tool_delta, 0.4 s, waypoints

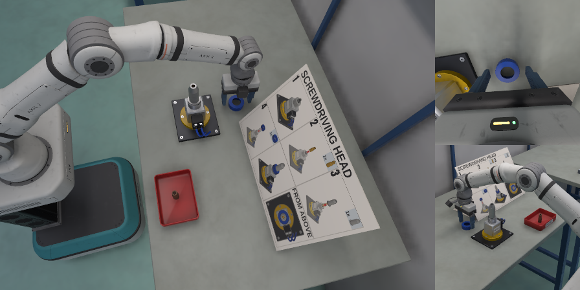R 100 779 509, -1 100 -1, 99 1 15, 78. Camera 806, 4 92 40, 100 -4 0

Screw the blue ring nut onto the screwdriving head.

R500500512500500500500
